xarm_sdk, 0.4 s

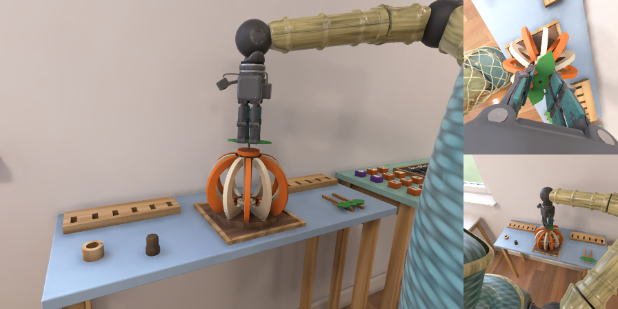R 655 -140 225, 0 0 -100, 66 -76 0, 31. Camera 106 321 348, 78 -58 -24, -59 -81 3
arm.set_servo_cartesian([655.0, -139.7, 225.1, -179.9, -0.1, 40.9])
arm.set_gripper_position(237)

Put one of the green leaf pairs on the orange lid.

arm.set_servo_cartesian([655.4, -140.2, 215.0, -179.9, -0.1, 40.9])
arm.set_gripper_position(162)
